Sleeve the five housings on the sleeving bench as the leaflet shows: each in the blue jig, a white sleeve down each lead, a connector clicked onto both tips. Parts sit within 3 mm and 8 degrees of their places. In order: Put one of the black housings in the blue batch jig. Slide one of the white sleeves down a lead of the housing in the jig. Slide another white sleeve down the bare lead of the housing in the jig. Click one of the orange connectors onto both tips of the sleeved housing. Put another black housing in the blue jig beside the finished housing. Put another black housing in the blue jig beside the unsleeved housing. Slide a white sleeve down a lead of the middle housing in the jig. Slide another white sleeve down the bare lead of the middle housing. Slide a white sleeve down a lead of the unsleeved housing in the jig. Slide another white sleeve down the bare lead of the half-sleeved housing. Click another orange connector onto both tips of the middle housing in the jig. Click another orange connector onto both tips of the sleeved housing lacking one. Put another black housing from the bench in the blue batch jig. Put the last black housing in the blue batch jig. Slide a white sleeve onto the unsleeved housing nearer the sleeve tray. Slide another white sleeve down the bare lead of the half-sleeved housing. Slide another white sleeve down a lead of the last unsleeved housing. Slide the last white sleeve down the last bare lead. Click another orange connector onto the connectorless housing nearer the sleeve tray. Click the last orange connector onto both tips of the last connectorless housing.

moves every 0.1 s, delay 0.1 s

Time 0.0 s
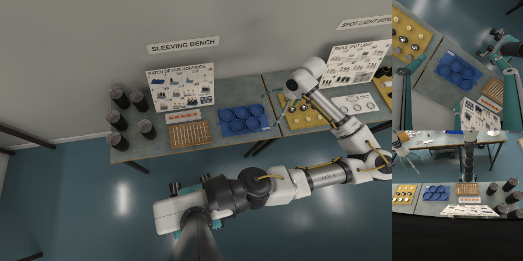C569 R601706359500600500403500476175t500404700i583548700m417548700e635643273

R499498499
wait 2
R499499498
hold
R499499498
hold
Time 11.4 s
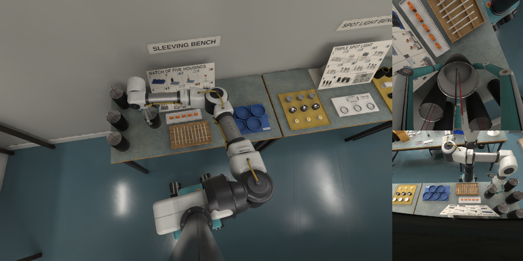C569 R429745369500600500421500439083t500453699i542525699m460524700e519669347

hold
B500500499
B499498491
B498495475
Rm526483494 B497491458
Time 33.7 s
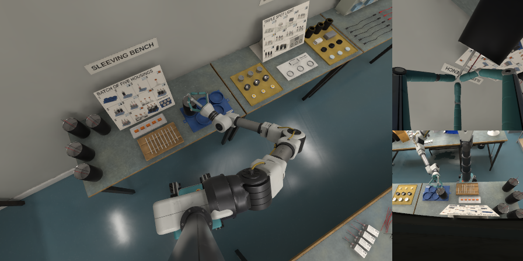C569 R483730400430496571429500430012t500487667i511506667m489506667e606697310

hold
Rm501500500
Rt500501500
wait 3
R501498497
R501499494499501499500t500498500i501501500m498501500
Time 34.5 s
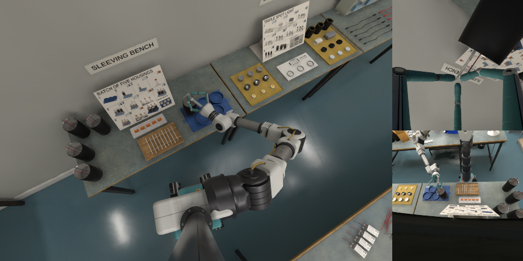C569 R483730400430496571429500430013t500487668i512507668m489507668e606696310

R497502487498501498500e504498497
R489506479495501495500
R475514470492502492500
R461520462489503489500e486526493
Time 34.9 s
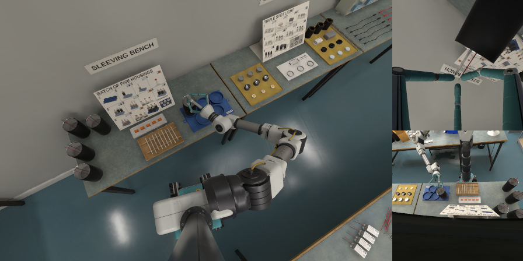C569 R483731397430499572428500430017t500485668i513508668m487508668e606697309

R450525458486504487500e475529501
R445528457484505485500e465525513
R441531457480505482500e453521526
R438535455476506479500e438518535
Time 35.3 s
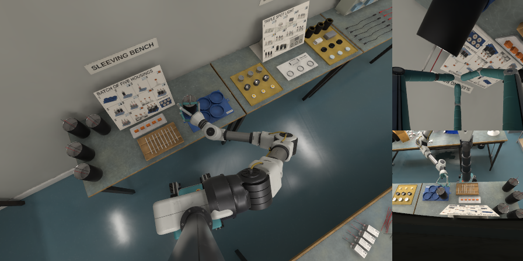C569 R468740385434518573426499433017t500485668i513508668m487508668e599705310

R435537453471506476500e422516541
R434537452468507474500e406512542
R434535452466507472500
R436534454465507472500
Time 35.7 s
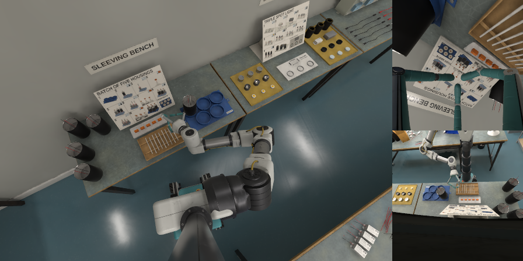C569 R448754370448554566421498439017t500485668i513508668m487508668e575712322

R437532457463507473500
R439531460462507474500
R443530464462507476500
R448532466464507478500
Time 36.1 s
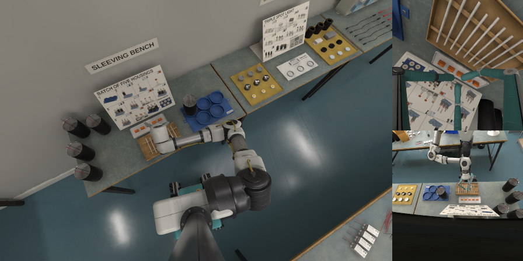C569 R429768355474588540416500446017t500485668i513508668m487508668e538712330

R458532472470506483500
R469530478478505488500
R482525487487503493500
R492519493
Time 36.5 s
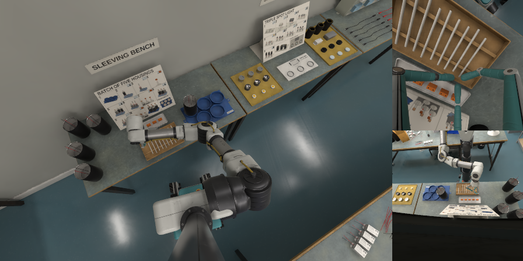C569 R416780343497600505412500453017t500485668i513508668m487508668e509708325

R498512497
hold
hold
R500499500
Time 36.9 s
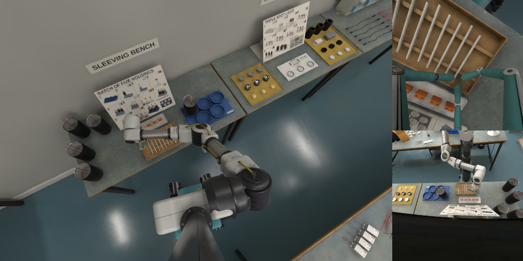C569 R414786341500600500411500454017t500485668i513508668m487508668e504708323

R500499500500500500500
hold
hold
hold
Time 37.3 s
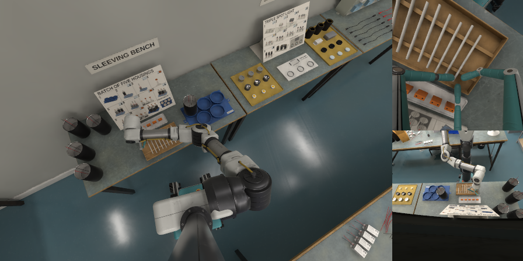C569 R414786341500600500411500454017t500485668i513508668m487508668e504708323

hold
hold
hold
R500500499
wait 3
R500501500
R501503500
R501505500
R501507500
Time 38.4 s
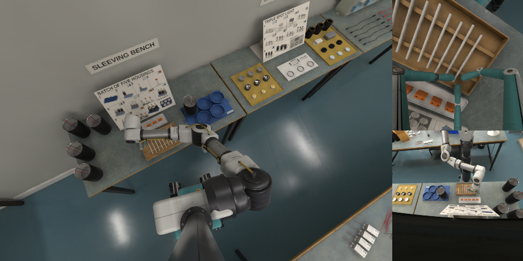C569 R414786341500600500411500454017t500485668i513508668m487508668e504708322

R501507499
R500506499
hold
hold
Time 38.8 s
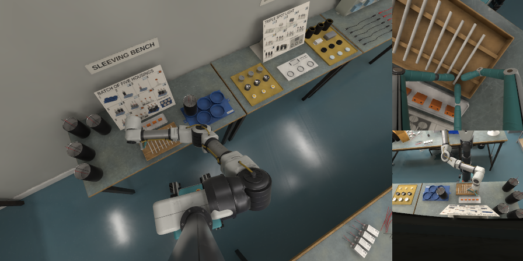C569 R415789342500600500411500454017t500485668i513508668m487508667e504709322

hold
Rt500505500i496497500m504498501
hold
Rt500505500i496497500m504498501
Rt500505500i496498500m504497500
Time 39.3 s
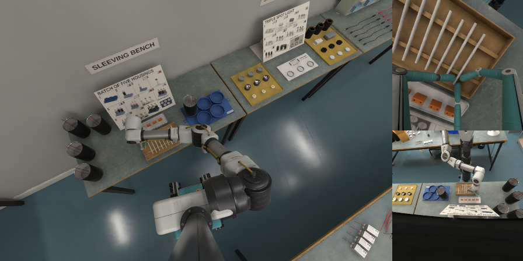C569 R415789342500600500411500454009t500489668i510505667m490506667e504709322

Rt500505500i496498500m504497500
Rt500500499i496497500m504497500
Rt500499499i496497500m505496499
Rt500503498i499498498m501498498
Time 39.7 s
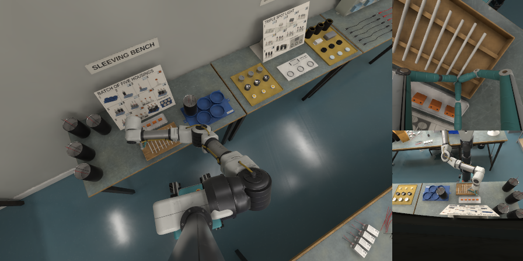C569 R415789342500600500411500454003t500492668i506505668m494505669e504709322

Rt500507497i497497497m503498496
Ri496497497m504497496
hold
hold
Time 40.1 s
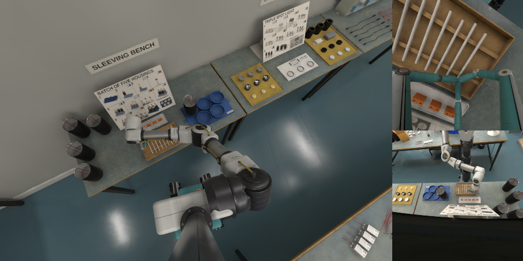C569 R415789342500600500411500454001t500493667i505504667m495504668e504709322

R500497499
R500492499
R504483502503500501500
R510473506506501503500
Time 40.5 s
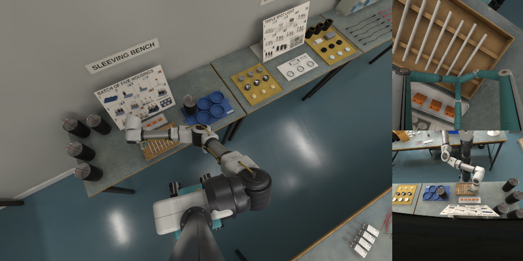C569 R415788342500600500411500454000t500494666i505504667m495505668e505709322

R520462513511502506500
R530453520517503509500
R540446526522503511500
R547443531526503512500
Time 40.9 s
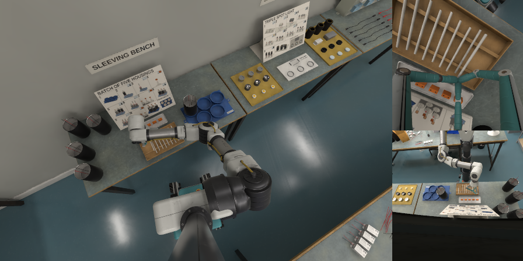C569 R420778346494599511411500455000t500494666i505504668m495505668e516709327

R551441533529504513500e571494518
R551441534530504513500
R551442534530504513500
R550443535530504513500
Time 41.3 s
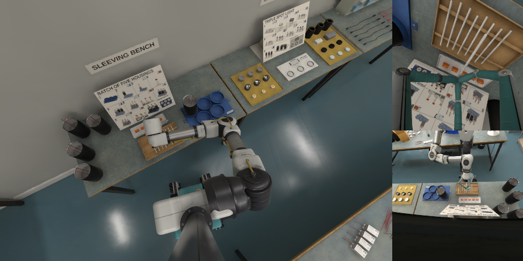C569 R435757359481589542409500459000t500494666i505504668m495505668e539708333

R550444535531504513500
R549444536531504512500
R549444536532504512500
R549445537532505511500e559485491
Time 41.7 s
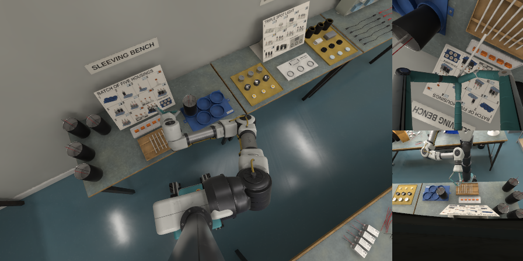C569 R451737373472565570407499463000t500494666i505504668m495505668e560705333

R549446537532505511500e557483489
R548446538532504511500
R545449537531504510500
R542454534529503509500
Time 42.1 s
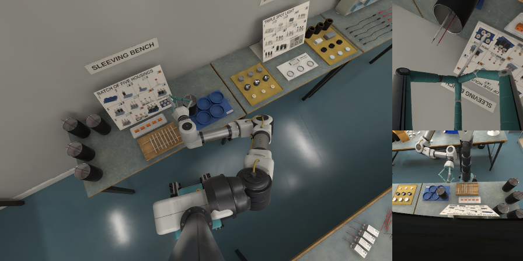C569 R468716388470532590405499468000t500494666i505505668m495505668e579700330

R534465528525503507500
R526477521519502505500e524490491
R515490513512501503500
R507498507
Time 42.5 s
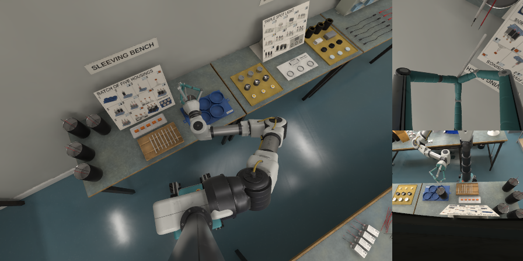C569 R480701399471502596404500471000t500494666i505505668m495505668e590696325

R502501502503500501500
hold
hold
hold
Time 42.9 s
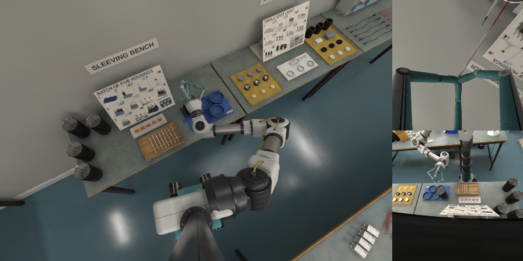C569 R483701400472496596404500472000t500494666i505505668m495505668e591696325

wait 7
R499500498
R498501498
R498503499
R498504499
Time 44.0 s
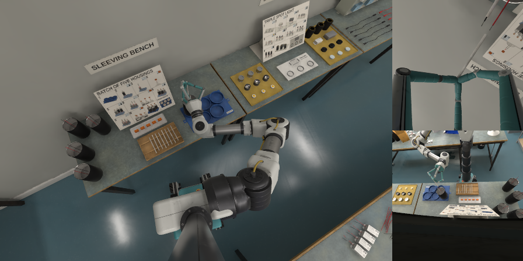C569 R483701400472496596404500472000t500494666i505505668m495505668e591696325

R499505499
R499507498
R499508498
R499508498
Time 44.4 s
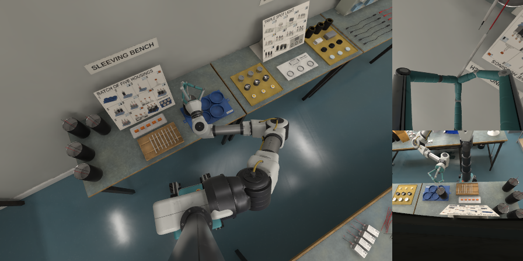C569 R482703401472496596404500472000t500494666i505505668m495505668e591697324

R499506499
R499504499
hold
hold
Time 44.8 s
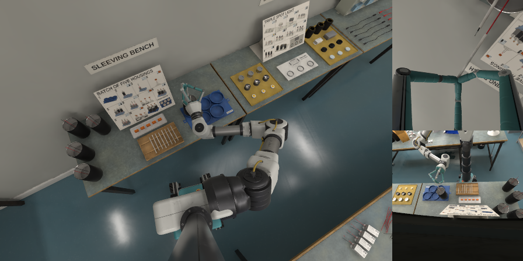C569 R482706400472496596404500472000t500494666i505505668m495505668e591698324

hold
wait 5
R500507498
R500517498
R500531498e498508495
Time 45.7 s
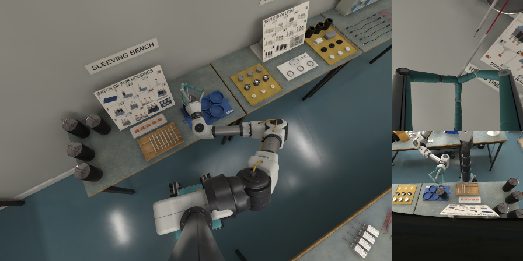C569 R482707400472496596404500472000t500494666i505505668m495505668e591698324

R499541498e495511495
R499546498e494513494
R499547498e493514494
R500537498
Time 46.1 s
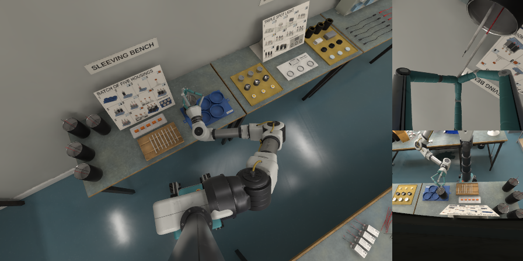C569 R483719400472496596404500472000t500494666i505505668m495505668e589702322

R500526498
R499514498t500501500i499498498m501498498
Rt500497501i503500499m497500499
Rt500493501i506502500m494502500
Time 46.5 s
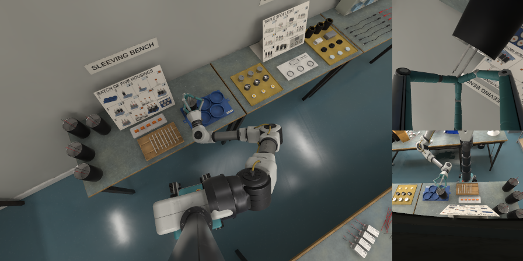C569 R483730400472496596404500472001t500494666i505505668m495505668e587705320

Ri506502500m494502500
Rt500496500
Rt500499500
hold
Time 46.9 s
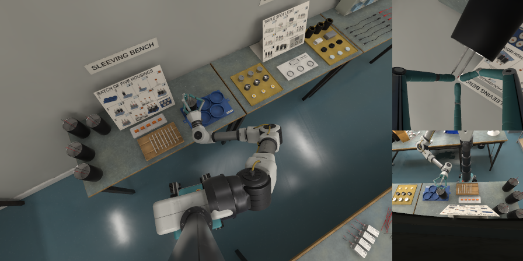C569 R483730400472496596404500472014t500486667i512507667m488507668e587706320

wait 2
R500498497
R500497493499500499500t500497500i503501500m497501500
R497494486497497498500t500491500i507504500m493504500
R492491478493492497500i507504500m493504500
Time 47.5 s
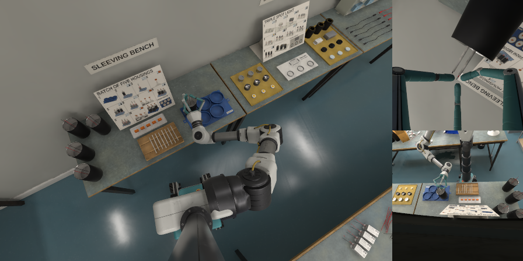C569 R483730399472497596404500472018t500484667i513508667m487508668e587705320

R484487471488485494500
R476483465483479492500e529465504
R467479461479473488500
R461478458477470485500
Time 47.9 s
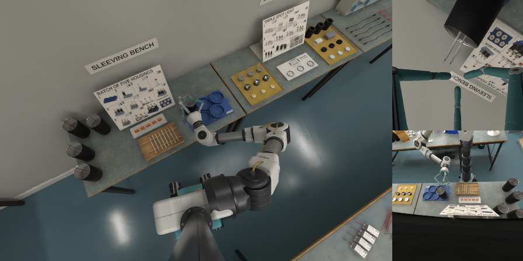C569 R476727389456513589411501455032t500478667i519511667m481511668e593700320

R458478458477468482500
R457481460478467480500e502435530
R459492468479466477500e489426537
R462506478481466475500e475419541
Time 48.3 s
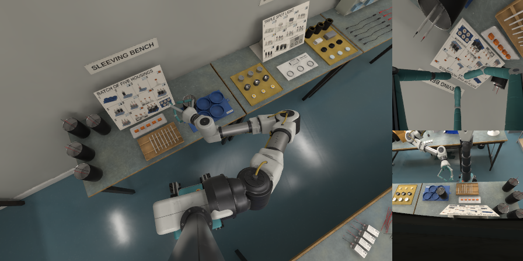C569 R460723375434544561433502426032t500478667i519511667m481511668e597683327

R467524490483467474500e461417541
R472536501486469474500
R477540508489472475500
R481539510493476477500
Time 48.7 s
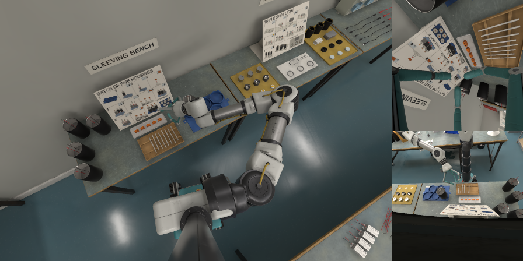C569 R449734369435572524466501406032t500478667i519511667m481511668e585657341

R484537512495478478500e414429519
R484538512498479478500e412454513
R481541513499477477500e417488510
R477546510501475475500e419519508
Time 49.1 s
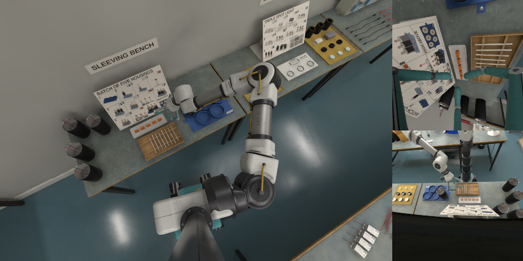C569 R445748373451587505492502400032t500478667i519511667m481511668e558635349

R474552507502471472500e414538503
R473556505504470472500
R474557504505471473500
R477554503506475477500e420549480
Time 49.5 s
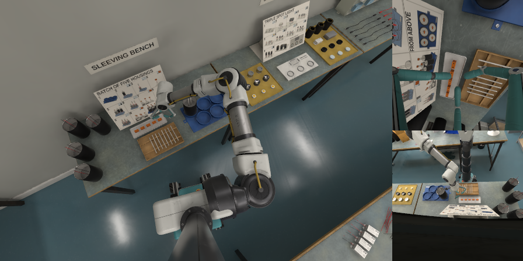C569 R439766376479598496526501403032t500478667i519511667m481511668e530643351

R483547502506481483500
R490538501505488489500e461540483
R496527500504494495500e483531490
R499517500e495522495
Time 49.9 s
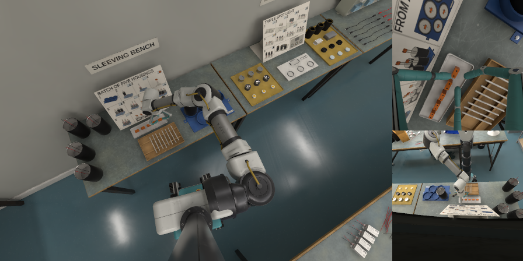C569 R436782377499600498546499411032t500478667i519511667m481511668e509659345

Re500512498
R500502499501500500500
R500500499
hold
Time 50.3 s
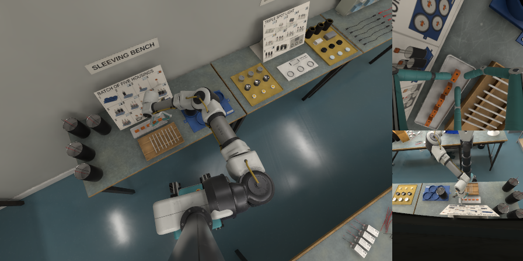C569 R436786377500600500547500412032t500478667i519511667m481511668e507664344

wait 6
R500503499500499500500
R501506499500497500500t500502500i498499500m502499500
R501507499t500503499i496498499m504498498
R500505499t500502500i498499500m502499500
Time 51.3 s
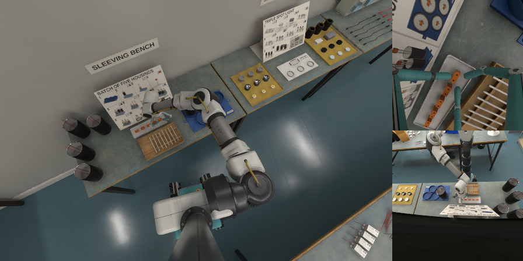C569 R436787377500600500548500412031t500478667i519511667m481511668e507666344

R500504499t500502499i498499499m502499499
R500503498t500505497i494497497m506496497
R500503499t500503501i498499501m502499501
R500503499t500502500i497498499m503498499
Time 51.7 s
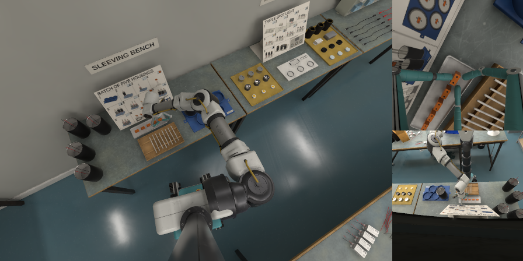C569 R436789377500600500549500413022t500482666i515509666m485508666e507667343

R499504499t500506498i493496497m507496497
R499504498t500511493i488492492m512493492
R499503499
R500503499t500512494i491492495m509492495
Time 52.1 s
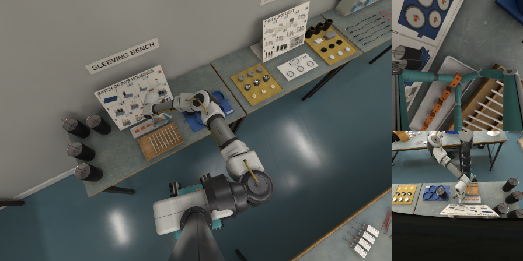C569 R436790377500600500549500413012t500485665i508507664m491507664e506668343

Rt500511495i493491497m506491497
Ri494491497
Rt500511496i495491497
hold
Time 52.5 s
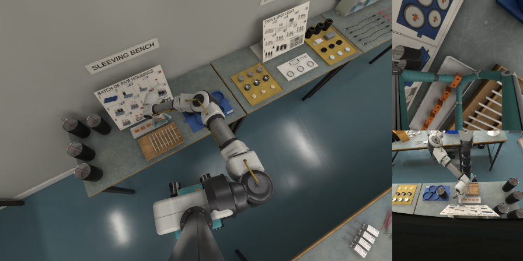C569 R436790378500600500549500413009t500486664i506507664m494507663e506669343

hold
Ri496490496m504490496
hold
hold
R500499499t500518489i490486492m510486492
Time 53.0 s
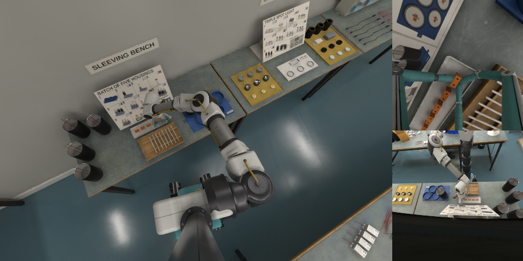C569 R436790378500600500549500413009t500485665i506507664m494507664e506669343

R500494499t500519488i489486491m511485492
R503483500m511485491
R508471502t500517490i489485489e511477509
R516458504499500499500t500516491i485488487m515488487e520467512
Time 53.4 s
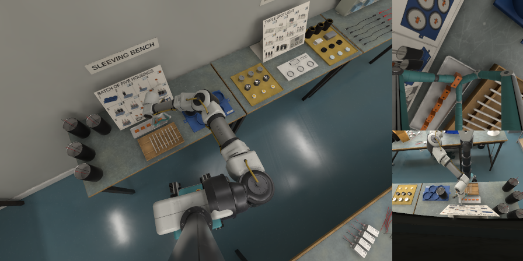C569 R436788378500600500549500413008t500487663i506507665m494507665e507667343

R525449506498500499500e528460514
R534442510497500498500e536458514
R540438512497500498500e540458513
R543436513497500498500e542457509
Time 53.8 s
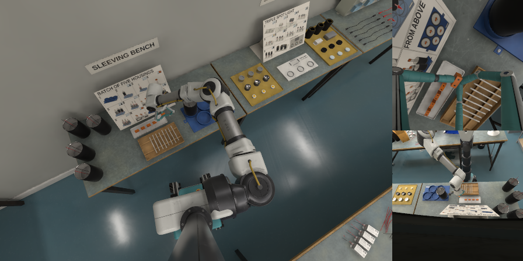C569 R445771380501600498549498413007t500487663i504508664m495508665e516654348

R545436513496499498500e544460506
R545435514496499498500e542462503
R545436514496499497500e539466500
R546439514497500497500e539469498
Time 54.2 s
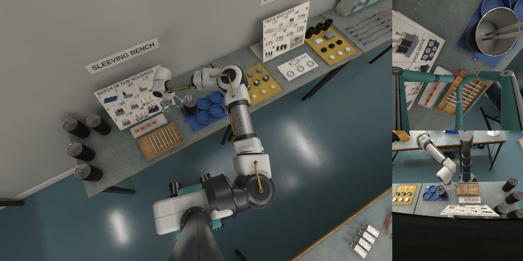C569 R460750385502600495549494413007t500487663i504508664m495507665e531639351

R547444514497500497500e537472496
R550456514497500498500e538480496
R550469515497500498500e534487496
R544485513497500498500e527497498
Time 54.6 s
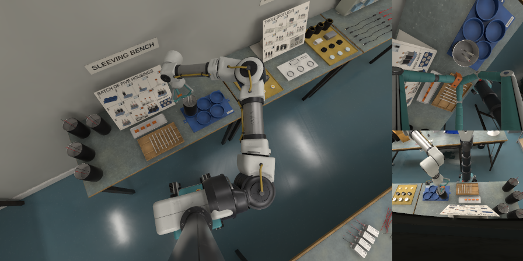C569 R477732390505600492549491414007t500487663i504508664m495507665e545629350

R535498510e520503499
R521504506e511505500
R510506502
R503503500500500499500
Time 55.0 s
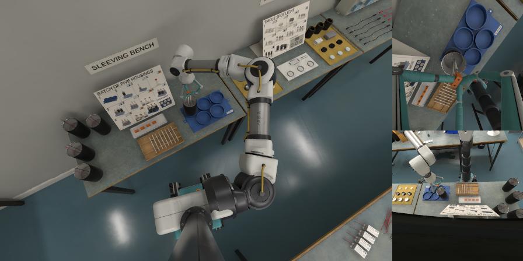C569 R488731393506599489549488414007t500487663i504508664m495507665e553628348

hold
hold
hold
hold
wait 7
